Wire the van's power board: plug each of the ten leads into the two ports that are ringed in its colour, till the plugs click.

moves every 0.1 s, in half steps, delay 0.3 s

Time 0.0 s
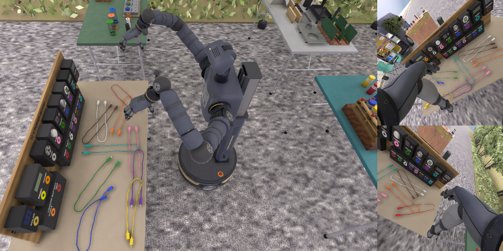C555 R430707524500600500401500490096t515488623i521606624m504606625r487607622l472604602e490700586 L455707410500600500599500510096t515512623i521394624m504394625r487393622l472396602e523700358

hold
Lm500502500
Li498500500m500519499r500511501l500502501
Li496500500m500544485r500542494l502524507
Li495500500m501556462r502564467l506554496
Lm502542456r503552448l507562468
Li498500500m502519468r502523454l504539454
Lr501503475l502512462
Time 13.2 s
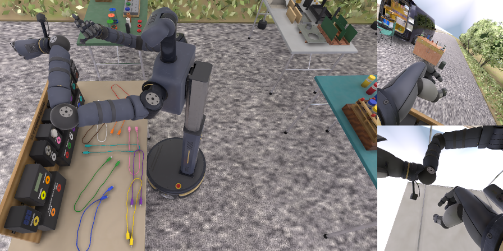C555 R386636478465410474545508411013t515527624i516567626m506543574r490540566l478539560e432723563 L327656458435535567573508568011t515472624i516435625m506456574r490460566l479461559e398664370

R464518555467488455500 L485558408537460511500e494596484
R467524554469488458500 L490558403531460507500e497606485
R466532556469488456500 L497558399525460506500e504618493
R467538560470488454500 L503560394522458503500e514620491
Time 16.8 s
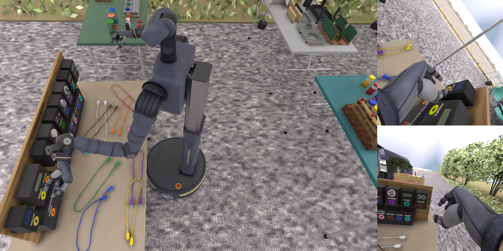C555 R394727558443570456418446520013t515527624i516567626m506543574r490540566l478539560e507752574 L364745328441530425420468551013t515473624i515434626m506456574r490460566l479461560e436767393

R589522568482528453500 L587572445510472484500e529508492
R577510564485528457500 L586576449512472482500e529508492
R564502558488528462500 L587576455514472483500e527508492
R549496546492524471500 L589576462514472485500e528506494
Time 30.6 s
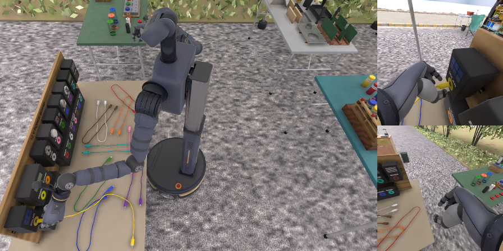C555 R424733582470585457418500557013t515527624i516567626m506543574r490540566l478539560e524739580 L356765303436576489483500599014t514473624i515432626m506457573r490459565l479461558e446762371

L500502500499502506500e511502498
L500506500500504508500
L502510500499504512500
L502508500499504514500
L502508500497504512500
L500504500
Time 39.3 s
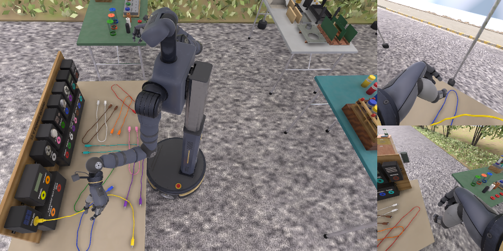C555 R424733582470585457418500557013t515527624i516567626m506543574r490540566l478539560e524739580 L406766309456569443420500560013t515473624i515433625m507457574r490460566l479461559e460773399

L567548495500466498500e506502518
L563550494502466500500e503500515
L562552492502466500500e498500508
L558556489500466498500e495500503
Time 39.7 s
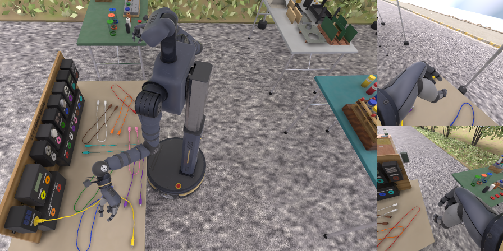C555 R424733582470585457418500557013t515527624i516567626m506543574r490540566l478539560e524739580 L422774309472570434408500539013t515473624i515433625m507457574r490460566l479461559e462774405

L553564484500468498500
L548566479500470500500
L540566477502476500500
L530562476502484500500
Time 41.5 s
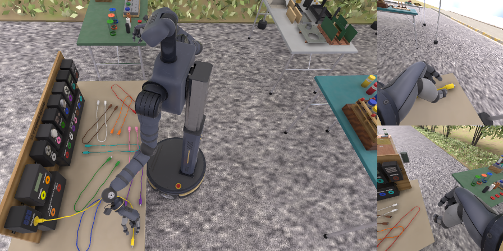C555 R424733582470585457418500557013t515527624i516567626m506543574r490540566l478539560e524739580 L446806297503571429400500495013t515473624i515433625m507457574r490460566l479461559e459773400

L501522494
L500514500e504498493
Le505500495
hold
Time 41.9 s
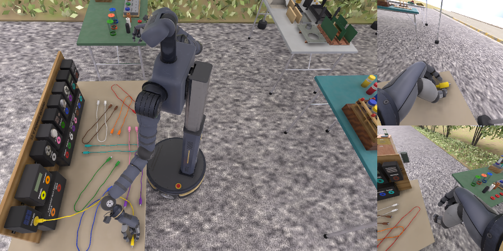C555 R423733582470585457418500557013t515527624i516567626m506543574r490540566l478539560e524739580 L447812291505571429400500492013t515473624i515433625m507457574r490460566l479461559e456772393

hold
Lt499497500i500503500
Lt499496500i500504500
hold
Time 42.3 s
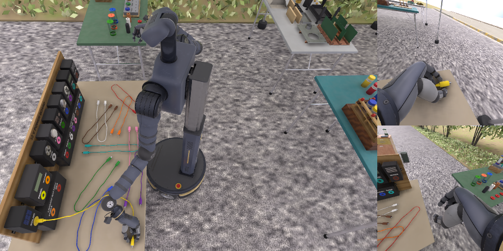C555 R424733582470585457418500557013t515527624i516567626m506543574r490540566l478539560e524739580 L447814291505570429400500492013t516473624i515433625m507457574r490460566l479461559e457772393

Lt499496500i500505500
Lt499496500i500505500
Li500505500
Lt499496500i500505500
Lt499498499i500503499
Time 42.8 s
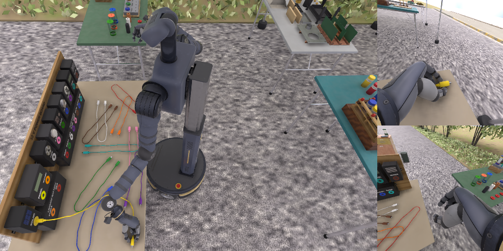C555 R424733582470585457418500557013t515527624i516567626m506543574r490540566l478539560e524739580 L447814291505570429400500492008t516470624i516437625m507457574r490460566l479461559e457772393

Lt500492498i502509497m500500499r500500498l500499499
Lt501485495i503515494m500500497r500500497l501500497
Lt501483494i503516494
Lt500483494i502516494m500500497r500500497l501500497
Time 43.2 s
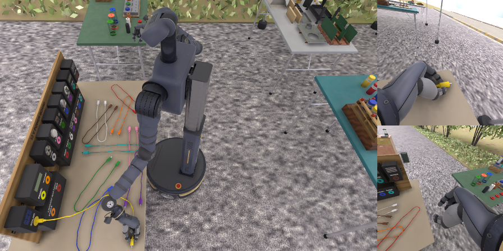C555 R424733582470585457418500557013t515527624i516567626m506543574r490540566l478539560e524739580 L447814291505570429400500492004t516467625i515440626m507457574r490460566l479461559e457772393

Lm500500497r500500497
Lm500500497l500500498
Lt501484494m500500497r500500497l500500498
L500500500
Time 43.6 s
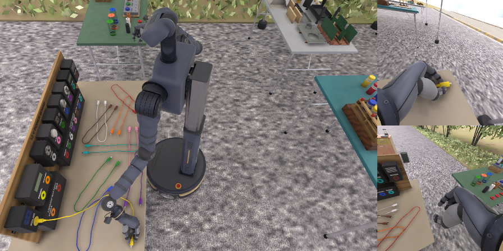C555 R423733582470585457418500557013t515527624i516567626m506543574r490540566l478539560e524739580 L447814291505570429400500492002t516466624i517442625m507457571r490460563l479461557e457772393

L500492500m500500497r500499497l500499498
L498476500t500486496i502514495m500500497l500499498
L495448503t500492498i501509497m500500497
L490424508500504500500t500493498i501507498m500499498r499499499l500499499
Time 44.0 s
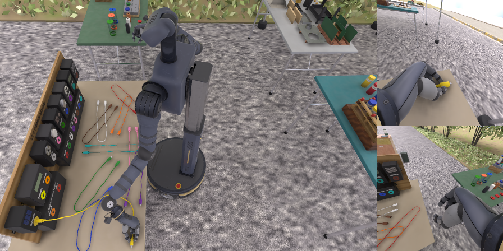C555 R424733582470585457418500557013t515527624i516567626m506543574r490540566l478539560e524739580 L447814291505570429400500493002t516466624i516442625m507456567r491460559l479461554e457772393

L485410513500512500500l500499499
L478406515500520500500t501491497i502509497r499499499
L473408518500524500500t501489497i502511497r500499499l500499499e520504511
L470412524500528498500t501487496i502513495m500500499
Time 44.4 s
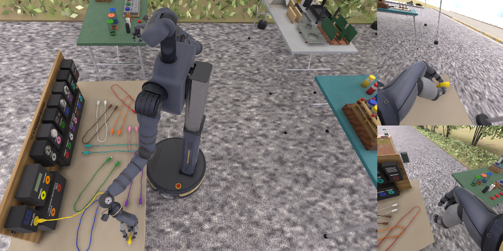C555 R423733582470585457418500557013t515527624i516567626m506543574r490540566l478539560e524739580 L446804292504571429400500494003t515467624i516441625m507456564r490459557l479460552e457772394

L463418526500530498500t502486496i502514495r500498499
L461424528500530500500t502484495i503516494
L456432529500530500500t501486495i502513495e510500502
L454438530500532500500t501491497i501508497e511500498
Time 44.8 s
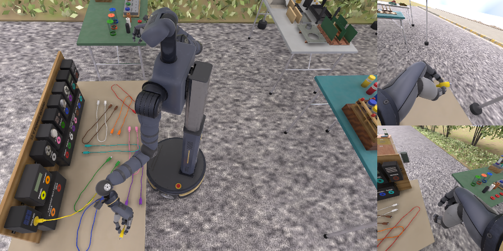C555 R424733582470585457418500557013t515527624i516567626m506543574r490540566l478539560e524739580 L440784296492571430401500511003t516466624i516441626m507455563r490458556l478458551e460773397

L450442529500532500500t501493498i500507498e507500497
L447448531500532500500e503500497
L445456534500534500500m500500501e501500496
L443462534500534500500r500500501e501500496
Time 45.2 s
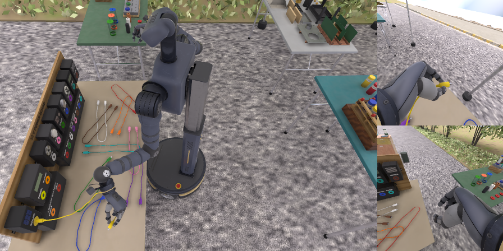C555 R423733582470585457418500557013t515527624i516567626m506543574r490540566l478539560e524739580 L430769302477571434406500533003t516466624i516441625m507455563r490457556l478458551e462773398

L441466533500534502500e497500495
L439472533500534502500e497500495
L436480534500534500500e497500495
L436486534500534500500e497498495
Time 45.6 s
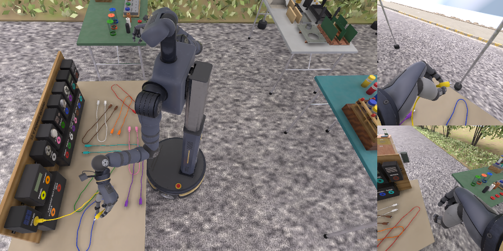C555 R424733582470585457418500557013t515527624i516567626m506543574r490540566l478539560e524739580 L417760310462571441416500555003t516467624i516441626m507455563r490457556l478458551e462773397

L434494534500534500500e497498495
L433500531500534500500e500498492
L429506530500534500500e513494470
L430510528500534500500t501492498i501508497e524490452
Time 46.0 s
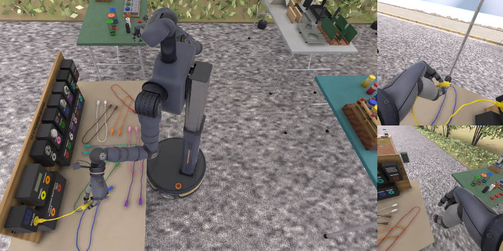C555 R423733582470585457418500557013t515527624i516567626m506543574r490540566l478539560e524739580 L402755318447571454435500576003t516467624i516441626m507455563r490457557l478458551e461773396

L428518528502534500500e516490459
L424524525502532500500t501490497i501510497r500500499e499494477
L421528522500530500500t502488496i502511496m500500499e489496485
L421530520500528500500t502486496i502513496e482496488
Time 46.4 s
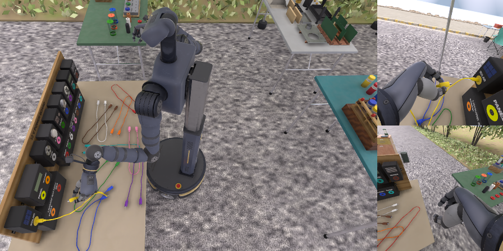C555 R423733582470585457418500557013t515527624i516567626m506543574r490540566l478539560e524739580 L386756325438571468455501589003t516467624i516441625m507455563r490457557l478458551e463772391

L425528515500522500500t502485495i503515495e474496490
L430524510500514502500t502483494i503516494e466496494
L444516503e466496496
L461508501
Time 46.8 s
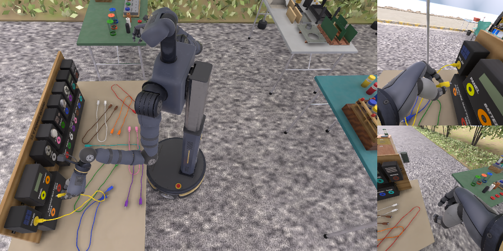C555 R423733582470585457418500557013t515527624i516567626m506543574r490540566l478539560e524739580 L369762330433572483475500597003t516466624i516441625m507455563r490457556l478458551e461771386

L477502501t501486496i501514495
L490500500t501492498i501509497
Lt501493498i501507498
L500500500
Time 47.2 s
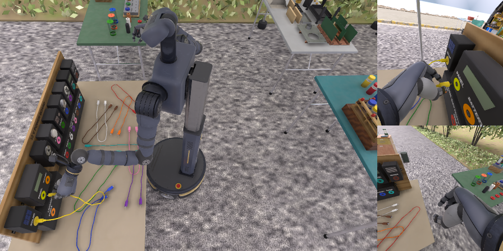C555 R423733582470585457418500557013t515527624i516567626m506543574r490540566l478539560e524739580 L359765331432571485479500598002t516466624i517442626m507455563r490457556l478458551e455770385

Lm499500501
hold
hold
hold
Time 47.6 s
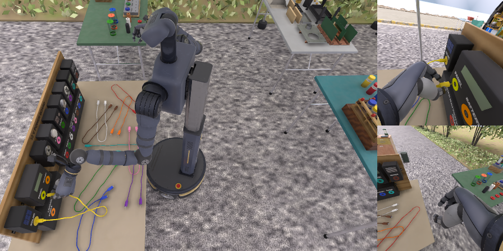C555 R424733582470585457418500557013t515527624i516567626m506543574r490540566l478539560e524739580 L357765331431571485479500598003t516467624i516441626m507455563r490457556l478458551e453770385

L495500497501506494500
L490500498502512492500
L486500497501508494500
L488502499
L488500499
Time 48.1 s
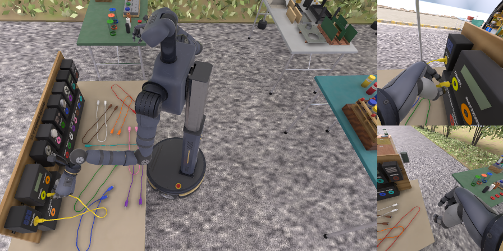C555 R424733582470585457418500557013t515527624i516567626m506543574r490540566l478539560e524739580 L357766331432572486480500598003t516467624i516441626m506455563r490457556l478458551e453769385

L488498499500496500500
L492498500
Lt502491498i501509497
Lt503489497i502511496
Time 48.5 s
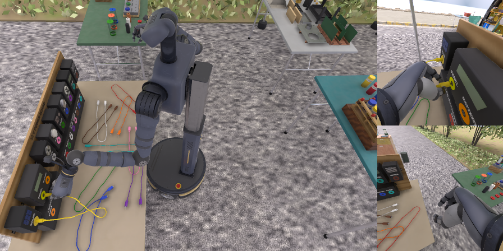C555 R423733582470585457418500557013t515527624i516567626m506543574r490540566l478539560e524739580 L354766331434574489484500599003t516467624i516441626m506455563r490457556l478458551e451768383

Lt503487496i502513495m500500499
Lt504483494i503517493
L496502501t505474489i505525488m501500500
L494502501500498500500t505471487i505528486
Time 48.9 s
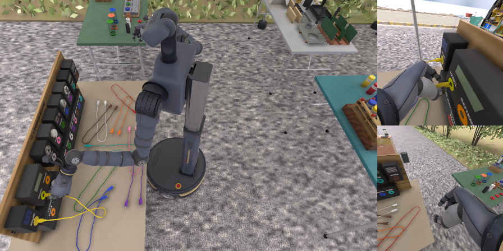C555 R424733582470585457418500557013t515527624i516567626m506543574r490540566l478539560e524739580 L354766331434574488482500598003t515466624i516441626m506455563r490457556l478458551e449768383

L491502502500496500500t505471487i506528486
L489502502500494500500i506529486
L487504501500492500500m499499500
L485504503500494500500
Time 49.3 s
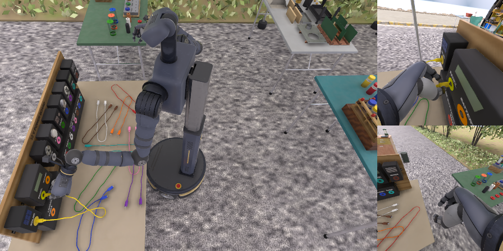C555 R424733582470585457418500557013t515527624i516567626m506543574r490540566l478539560e524739580 L354766331434574488482500598002t515465624i516442625m507455563r490457556l478458551e449768384

hold
L487504501
hold
hold
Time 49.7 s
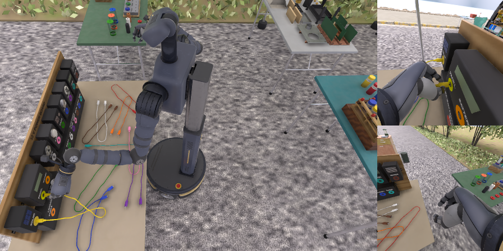C555 R424733582469585457418500557013t515527624i516567626m506543574r490540566l478539560e524739580 L353765331435574484477500597001t514464623i516441625m506455563r490457556l478458551e447768385

L494502501t506479492i504523490
L496502501t502493498i501508498
L498502501500500500500t499501500i499499500
L500500502t499502500i498498500
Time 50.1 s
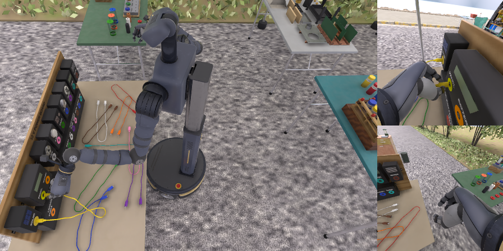C555 R424733582469585457418500557013t515527624i516567626m506543574r490540566l478539560e524739580 L353765331435574484477500597001t514464623i516441625m506455563r490457556l478458551e446768385

Lt500503500i499497500
Lt501504500i500497500
Lt501506500i499494499m500501504r500502503l500502504
Li499496499m500500504r500503504l500501503
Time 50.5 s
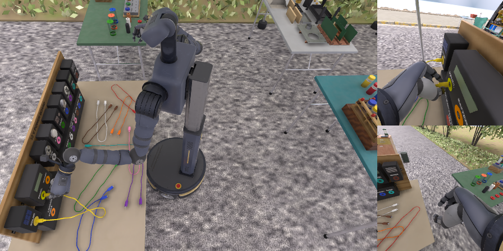C555 R424733582470585457418500557013t515527624i516567626m506543574r490540566l478539560e524739580 L353765331435574484477500597004t513466624i516439626m506455563r490457556l478458551e446768385

Lt501504501i500497500m500501505r500502506l501502506
hold
Lm500502505r500500502l500500503
Li500501500r500500502l500500502
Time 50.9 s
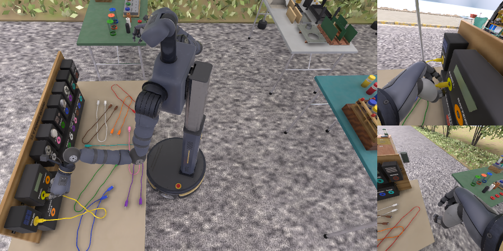C555 R424733582470585457418500557013t515527624i516567626m506543574r490540566l478539560e524739580 L353765331435574484477500597011t514471624i515434625m506455565r490458558l478459553e446768385

L502500499m500501504r500500502l500500502
Ll501501502
Lm500499502r500500502
Lr500500502
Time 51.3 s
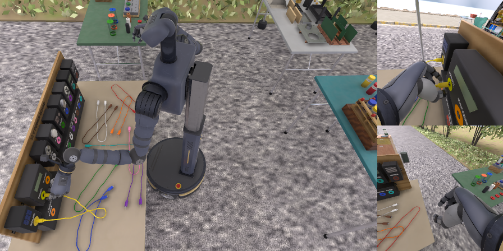C555 R424733582470585457418500557013t515527624i516567626m506543574r490540566l478539560e524739580 L353765331435574484477500597014t515474625i515432626m506457571r490460563l478460557e447768385

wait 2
L500502498500502502500
L502504499499506506500
L502506499500510508500
L502506499500514510500e535502490
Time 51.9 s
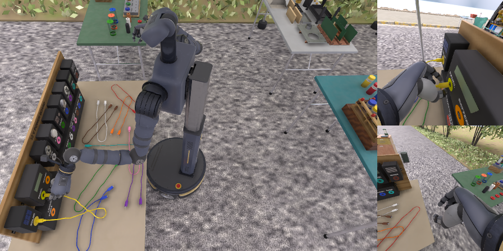C555 R423733582470585457418500557013t515527624i516567626m506543574r490540566l478539560e524739580 L353765331435574484477500597014t515474625i515433626m506457574r490460566l479461559e447768385

L502508499499516512500
L502508499497516512500
L502506499498512510500
L500504498500508508500
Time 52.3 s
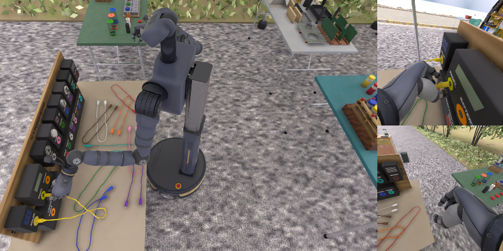C555 R423733582470585457418500557013t515527624i516567626m506543574r490540566l478539560e524739580 L353766331430571489484500599014t515474625i515433626m506457574r490460566l479461559e452769384

hold
hold
hold
Lt500494500i500506500
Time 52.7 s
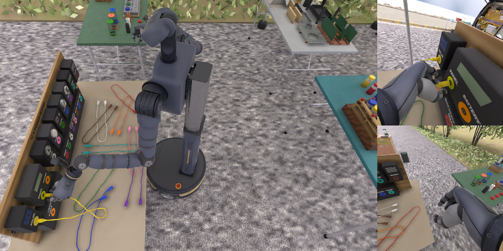C555 R424733582470585457418500557013t515527624i516567626m506543574r490540566l478539560e524739580 L353767331424565494493500600014t515474625i515433626m506457574r490460566l479461559e458769383

hold
Lt500494500i500507500
Lt500495500i500507500
Lt500495500i501507500
Lt501498499i501504499
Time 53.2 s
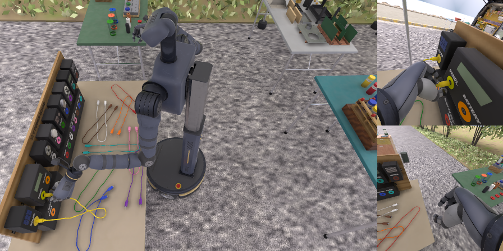C555 R424733582470585457418500557013t515527624i516567626m506543574r490540566l478539560e524739580 L353768331424565495493500600010t515471625i515435626m506457574r490460566l479461559e458769383

Lt501492497i501509496m500500499r500500499l500500499
L500500500t502485495i503515494m500500497r500500497l500500497
Lt502482494i503518493l501500497
Lm500500497r500500497
